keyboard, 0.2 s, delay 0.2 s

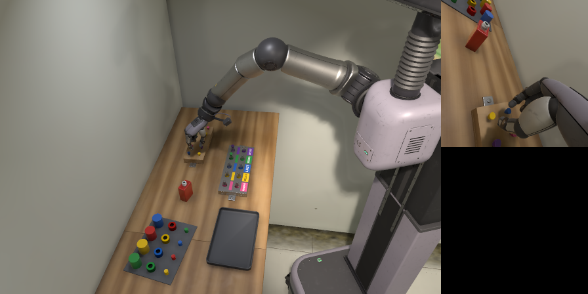R -138 820 945, -3 100 -2, -89 -4 -45, 11, tips 13 23 104, 12 56 106, 5 36 62, -8 34 55. Base. Camera 889, -4 66 75, 100 6 0

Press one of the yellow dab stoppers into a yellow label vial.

> d1 f9 x2
